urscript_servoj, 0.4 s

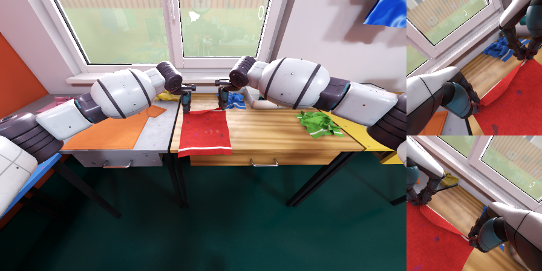R joints 122 37 -85 88 58 -62 48, 932 -107 843, 5 2 -100, 98 17 6, 0, tips 21 48 154, 31 64 155, 6 62 154. L joints 113 34 -73 88 51 -69 45, 930 94 826, 5 0 -100, -98 17 -5, 0, tips 22 -44 154, 30 -63 155, 6 -59 154. Torso joints 267. Base. Head 0 42. Camera 265 0 1222, 74 0 -67, 0 -100 0
servoj([2.1289, 0.6471, -1.4792, 1.5399, 1.0121, -1.0907, 0.8331]) # right
rq_move(255) # right
set_thumb([0.021, 0.048, 0.154]) # right
set_index([0.031, 0.064, 0.155]) # right
set_middle([0.006, 0.062, 0.154]) # right
servoj([1.9716, 0.6018, -1.2794, 1.5394, 0.8862, -1.1989, 0.7820]) # left
rq_move(255) # left
set_thumb([0.022, -0.044, 0.154]) # left
set_index([0.030, -0.063, 0.155]) # left
set_middle([0.006, -0.059, 0.154]) # left
set_torso([0.267])
set_base([0.000, 0.000, 0.0000])
set_head([0.0011, 0.7320])

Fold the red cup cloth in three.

servoj([2.1031, 0.6935, -1.4978, 1.6342, 0.8812, -1.0329, 0.9370]) # right
set_thumb([0.022, 0.060, 0.150]) # right
set_index([0.030, 0.054, 0.151]) # right
servoj([1.9296, 0.6320, -1.2830, 1.6060, 0.7734, -1.1383, 0.8504]) # left
set_thumb([0.023, -0.057, 0.150]) # left
set_index([0.029, -0.054, 0.152]) # left
set_middle([0.006, -0.057, 0.152]) # left
set_base([0.000, 0.000, 0.0002])
